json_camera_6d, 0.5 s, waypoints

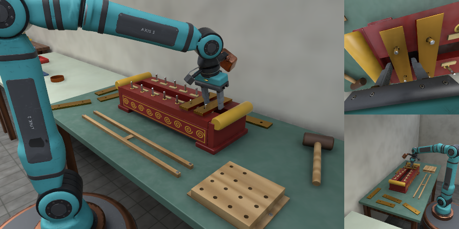R 148 -40 964, 18 81 55, -70 -29 66, 52. Camera 1280, -3 -90 -43
{"arm": {"position": [0.148, -0.040, 0.964], "rotation": [-0.694, 0.505, -0.514, -0.697, -0.291, 0.655], "gripper": 0.052}}

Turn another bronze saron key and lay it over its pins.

{"arm": {"position": [0.155, -0.066, 0.958], "rotation": [-0.731, 0.480, -0.485, -0.659, -0.308, 0.687], "gripper": 0.049}}
